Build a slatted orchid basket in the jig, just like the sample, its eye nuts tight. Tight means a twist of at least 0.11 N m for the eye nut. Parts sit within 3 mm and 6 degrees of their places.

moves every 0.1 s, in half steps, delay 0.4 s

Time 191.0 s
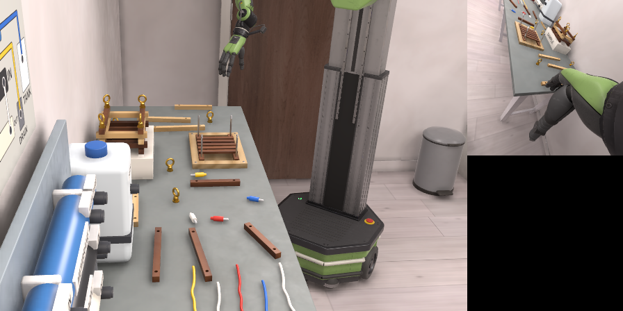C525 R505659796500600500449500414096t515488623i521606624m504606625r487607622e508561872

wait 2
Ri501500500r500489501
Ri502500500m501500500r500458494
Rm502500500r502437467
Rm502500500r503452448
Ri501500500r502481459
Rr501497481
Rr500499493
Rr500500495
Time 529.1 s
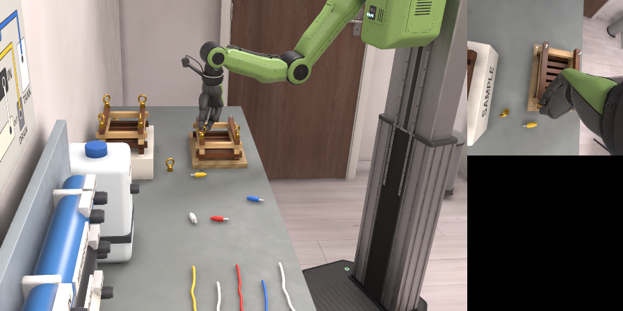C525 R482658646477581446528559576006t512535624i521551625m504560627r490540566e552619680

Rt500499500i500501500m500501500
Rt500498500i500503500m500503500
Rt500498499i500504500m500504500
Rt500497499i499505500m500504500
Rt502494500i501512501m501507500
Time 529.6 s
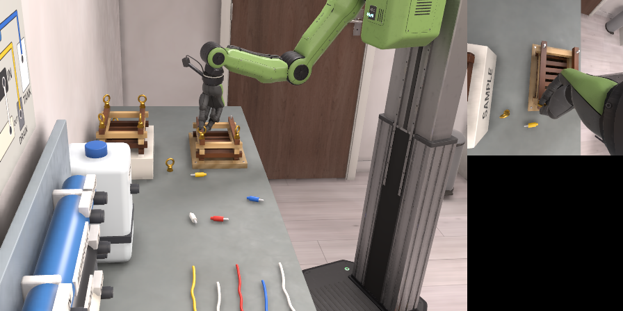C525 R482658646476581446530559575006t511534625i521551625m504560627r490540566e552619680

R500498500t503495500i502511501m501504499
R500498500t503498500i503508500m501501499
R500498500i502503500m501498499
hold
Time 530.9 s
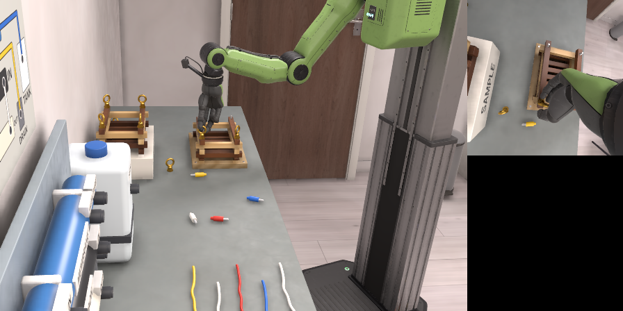C525 R482659645483581444520559579024t514527624i523566625m506566625r490540566e552619680

R500500500500500500500
hold
hold
hold
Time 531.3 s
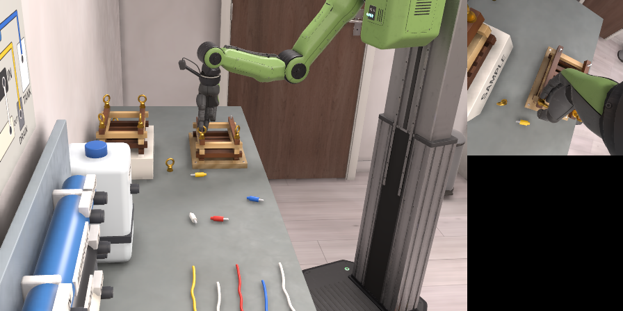C525 R482659645495582442505558581024t514527624i523566625m506566625r490540566e551618680

hold
R500502500
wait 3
Rt502514500i498493500m498491500
hold
Ri499493500m499490499
Rt501508499i499493500m500489497
Rt501512497m500488496
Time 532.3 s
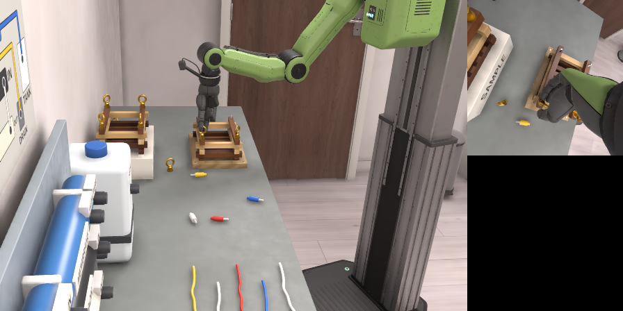C525 R482659645494582442505558581024t514527624i523566625m506566625r490540566e551618680

Rt501516494i499494499
Rt501519493i500492498
Rt500520492i500491497
Rt501523491i500490496
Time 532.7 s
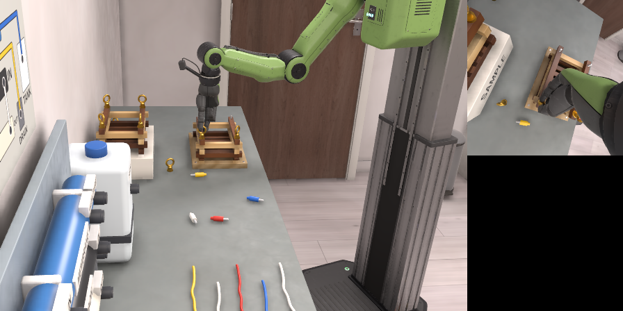C525 R482659645494582442505558581008t516536625i521558626m504559627r490540566e551618681

hold
hold
hold
hold
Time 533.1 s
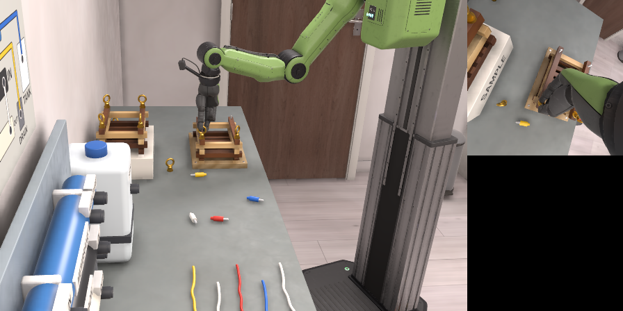C525 R482659645494582443505558582006t515536625i522555626m503558627r490540566e551618681

R503500494
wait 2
R503500494498508500500
R505500493498518500500
R507500493498538500500
R509500493496556500500
R511500493496566500500t499508497i499501500
R511500493496566500500t501513496i498504501
R509500491496554500500t503520494i498506502
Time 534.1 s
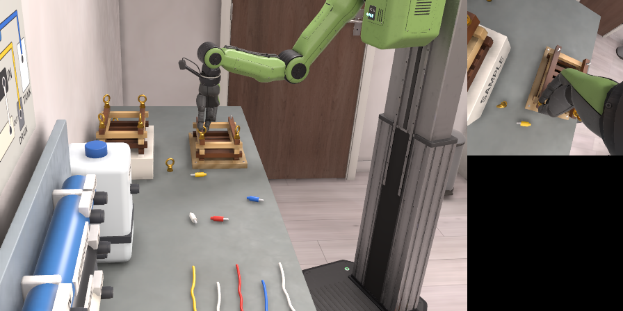C525 R482659645491582443510558581006t515536625i522554625m503559627r490540566e551618681

R505500491496542500500t506528490i500502501
R505500491498534500500t508533487i501499500
R503500494498526500500t509535484
R504502496498514500500
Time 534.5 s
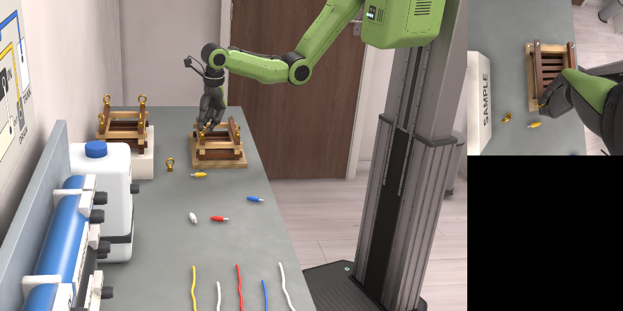C525 R483659646467580450543559568009t512533625i521554625m503560627r490540566e553620679

hold
R502502502500502500500
Rt498505499i500497499
Rt498507498i500496498
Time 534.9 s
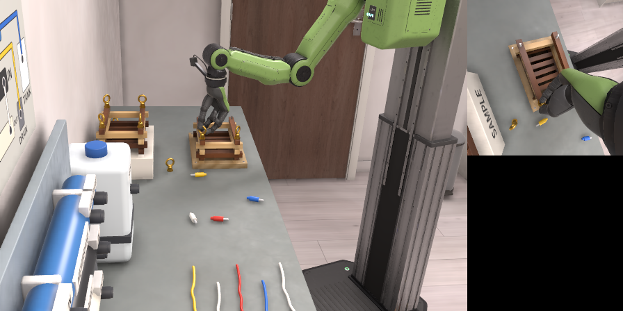C525 R483659645456580459559560554008t513536625i521555626m503562627r490540566e554620678

Rt498507498i500497499m502489496
Rt501505499i500501501m500498500
Rt502502499i500504501m499503500
Rt502501499i500505501m499504500
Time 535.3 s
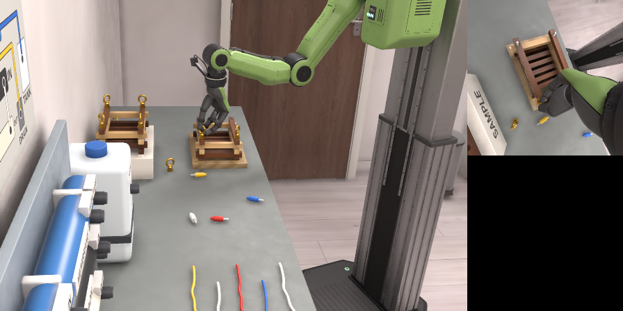C525 R483659644455580460560560552006t516538625i521555626m502562628r490540566e554620678

R500500502t501499499i499506501m499505500
Rt501498499i499506500m499505500
Rt501492499i501509499m502505498
Rt500492499i502507499m503501498
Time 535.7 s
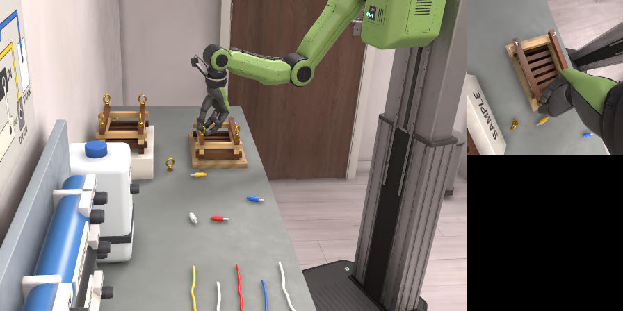C525 R483659645455580460560560552009t515535625i521555626m501563628r490540566e555620678

Rt499495500i503504500m503499499
Rt499499500m503498499
R500500500
hold
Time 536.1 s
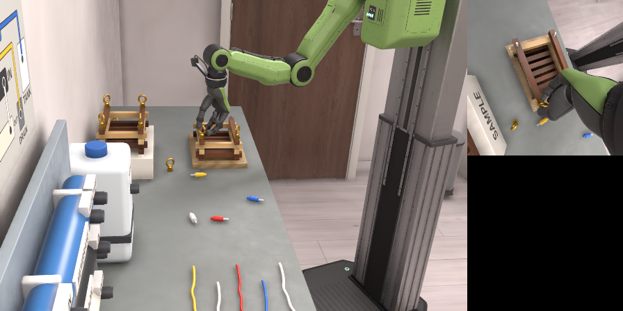C525 R483659645455580460560560552022t516529624i521564625m502569627r490540566e555620678

Rm501500500
hold
hold
R500498502500496500500
R503494506500492502500
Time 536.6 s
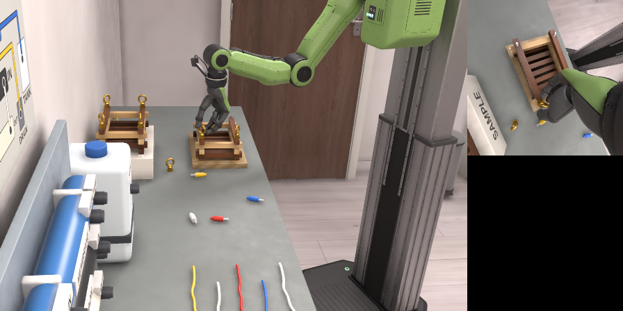C525 R483659645455580460560561552025t515527624i524566626m506567625r490540566e555620678

R507490509500488504500
R509488511499480506500
R501488510501460506500
R493492507504438504500
R484496504508416499500
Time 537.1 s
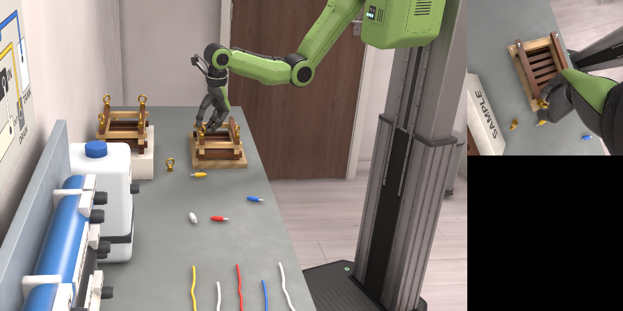C525 R483658646455579458557561555025t515527624i524566626m506567625r490540566e555621678

R480498502510402497500
R478498498509396493500
R479498496507394493500
R481498492505394493500
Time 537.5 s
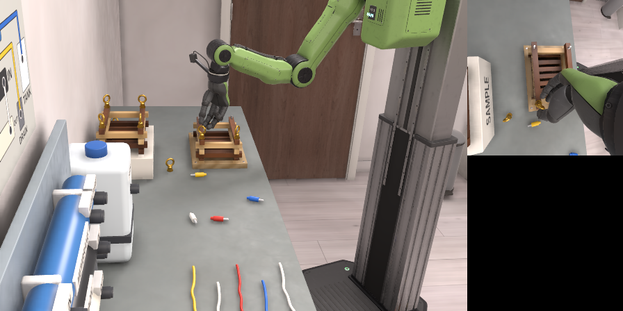C525 R484656647470579447533561572025t515527624i524566626m506567625r490540566e556622681

R485500489503394494500
R486500485501392494500
R490500483500390496500
R494500481498390496500
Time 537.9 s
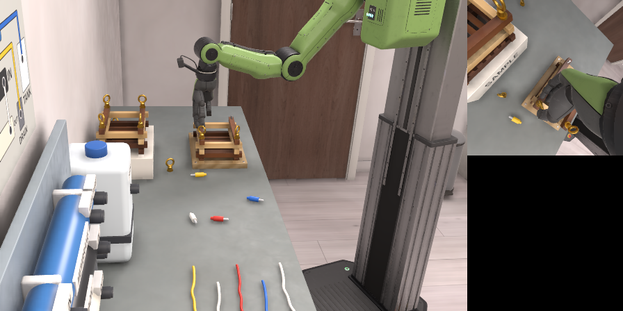C525 R481656646516583447475556579025t515527624i524566626m506567625r490540566e548617681

R496500480498388496500
R500500480498388496500
R504500481496386496500
R510500483496386498500
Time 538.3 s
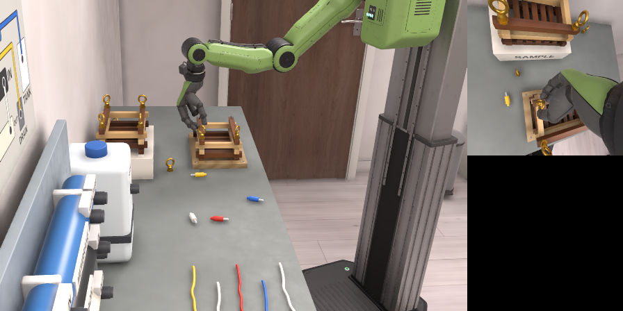C525 R480656644552582476428558539025t515527624i524566626m506567625r490540566e541609678

R514500484496388498500
R515504490496404498500
R514508497498424498500
R514512503498448500500
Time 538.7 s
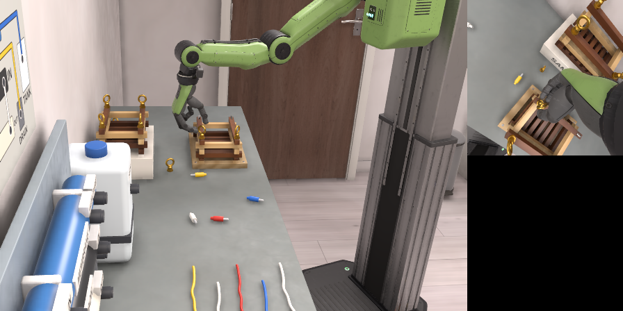C525 R480656642556580522425560473025t515527624i524566626m506567625r490540566e536601672

R511514507498468500500
R507510505500484500500
hold
R500500500
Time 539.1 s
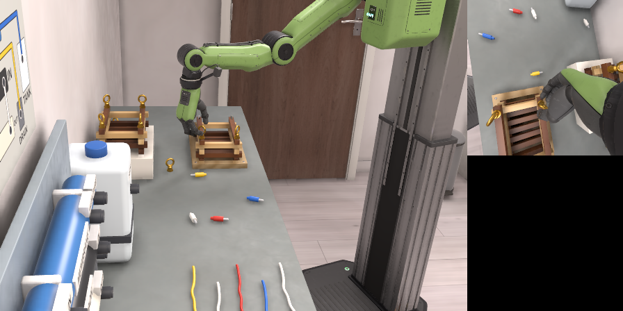C525 R482657642533580550458560432025t515527624i524566626m506567625r490540566e538601669

hold
hold
hold
R500500502
hold
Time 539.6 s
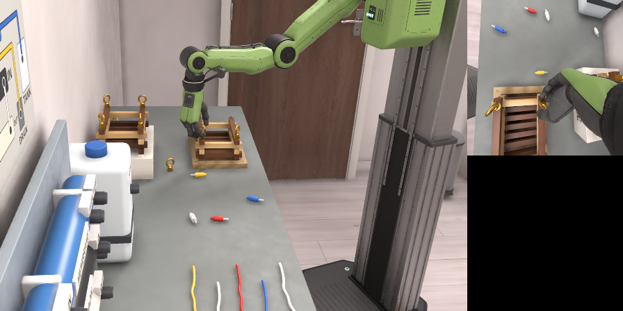C525 R483659643527581553465559428025t515527624i524566626m506567625r490540566e540603669

hold
hold
R498500502
R496500502
R496500502
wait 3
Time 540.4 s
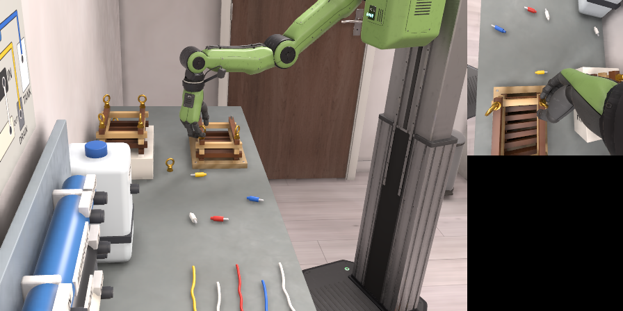C525 R483659643527580553465559428025t515527624i524566626m506567625r490540566e540603670

Rt501514500i498493500m497491500
hold
Ri498493500m499490499
Rt501506499i499493500m500489497
Rt501510498i499493500m501488496
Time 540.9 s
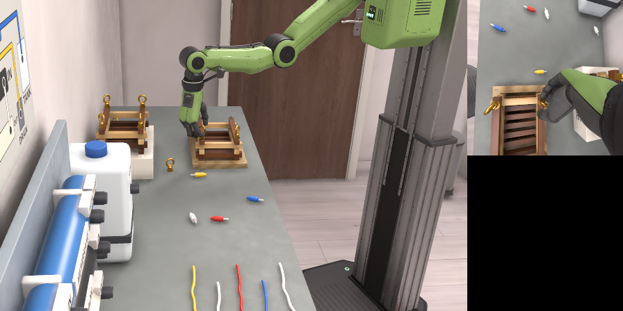C525 R483659643527580553465559428025t515527624i524566626m506567625r490540566e539603670

Rt501514496i500493499
Rt501519494i499489497
Rt501522492
Rt500522491
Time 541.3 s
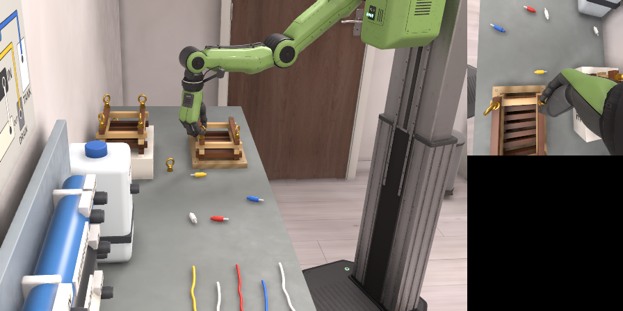C525 R483659643527580553465559428008t516536625i521559626m504560627r490540566e539603670

Rt500523491
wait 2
R498500504502508498500
R498500504502520498500
R497500506502538500500
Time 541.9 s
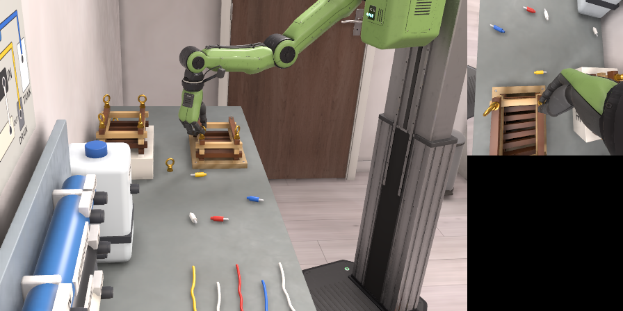C525 R482659643527581553464559428006t516537625i521557627m504559627r490540566e540603669

R495502507502554500500t498507497
R493502509502560500500t499511496i500493498
R493500509504560500500t501517494i500496499
R495498511502554500500t504524491m500488495
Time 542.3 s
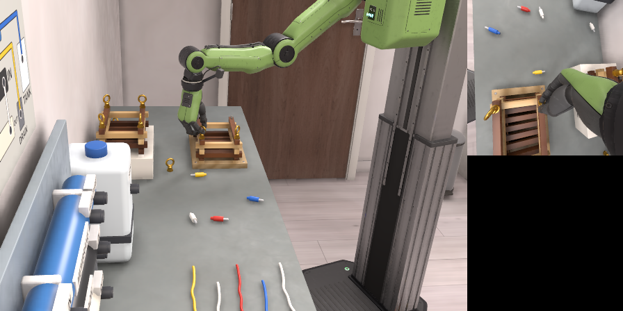C525 R482659643532580550458559432006t515536625i521556627m504560627r490540566e539603670

R495500511502546500500t506531487
R497500510502536500500t509535485i500494498
R497500508502528500500
R498500504502516500500
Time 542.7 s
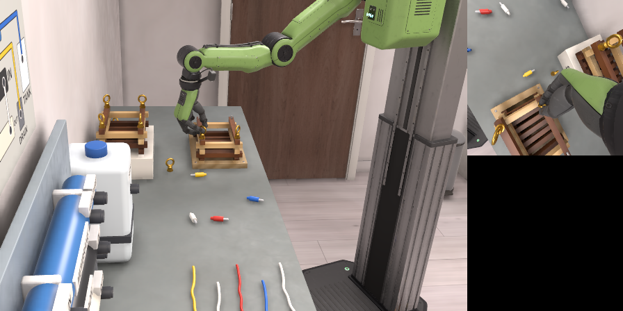C525 R482659643549580534433560456007t511534625i521550625m504561627r490540566e538602671

Rt504494502
Rt505490503
R498500496500500500500t506488504
R500498496t507493502
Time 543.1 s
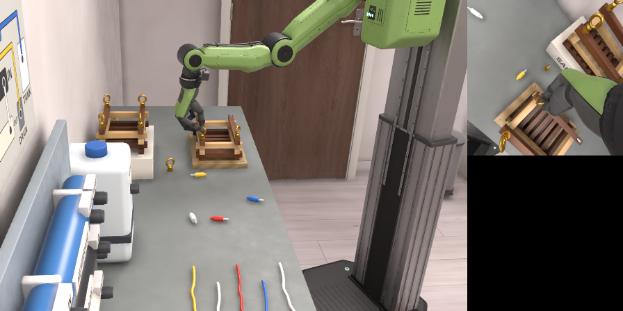C525 R482659644556580522424560473000t511546622i521551626m504554625r490540566e538603673

Rt506501501i499497499m500499500
Rt504510498
hold
Rt501508497
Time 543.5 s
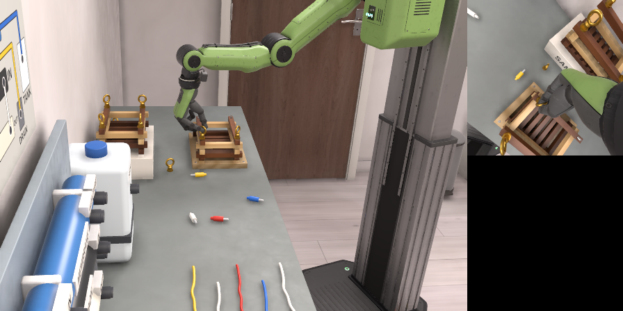C525 R481659644556580521424560475000t515534626i521548625m504550623r490540566e538603673

Rt501503499i500498499m500499499
Rt501499501i500499500m500500499
Rt501497501i500501500m500501500
Rt501497500i500503500m500503500
Rt501496499i500505500m500504500
Rt499494499i500513501m500511501
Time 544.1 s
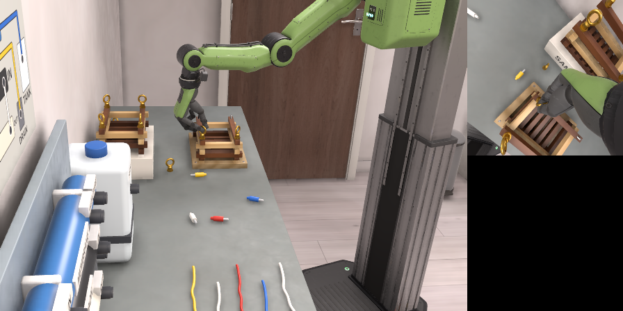C525 R482659644556580521424560475001t517535626i521549625m503551624r490540566e538603673

Rt498490499i500520500m501521501
Rt498494499i502521499m501522501
Ri503522499m504516499
Ri503506500m503500500
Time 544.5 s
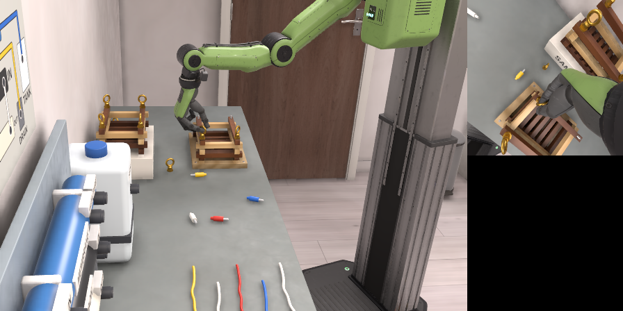C525 R482659644556580521424560475008t518530626i521553625m503554623r490540566e538603673

Rt499501500i501497502m501493501
Ri500493502m500492501
hold
hold
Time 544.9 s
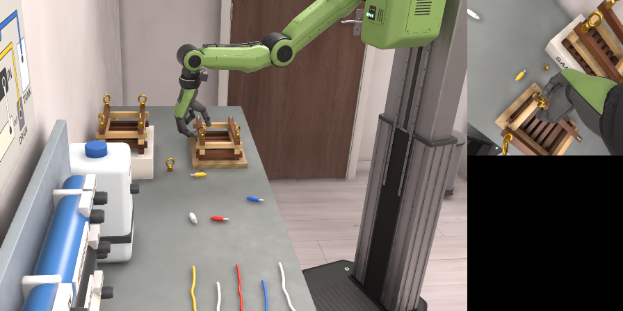C525 R482659644556580521424560474038t516524625i523576624m506578624r490540566e538603673

R500496498
R500474500
R500446502
R498420504499502506500
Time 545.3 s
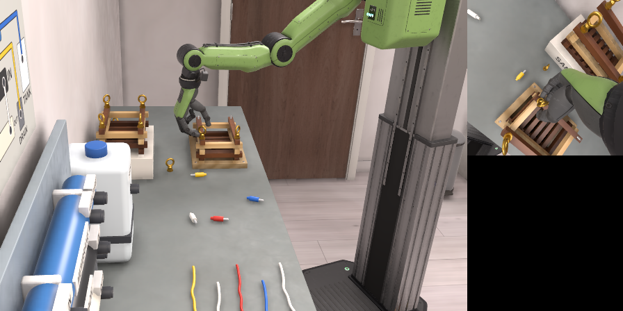C525 R482659644556580521424560474030t515524625i523570626m506570625r490540566e538603673

R495412511497506510500
R497432530499518512500
R499464550501530512500
R502490560503536508500
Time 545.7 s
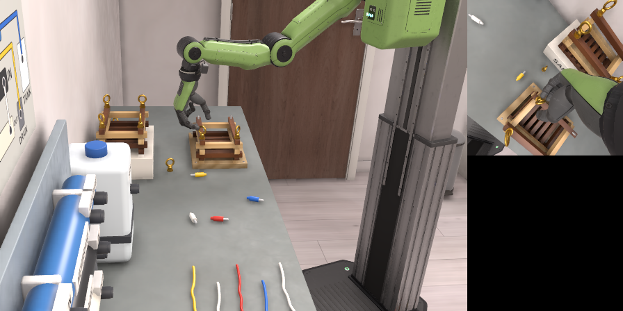C525 R481651644556580521424559474030t515524625i523569626m506569625r490540566e538603673

R502504562505538506500
R504512562507538505500
R504518562506538503500
R504520562506538503500
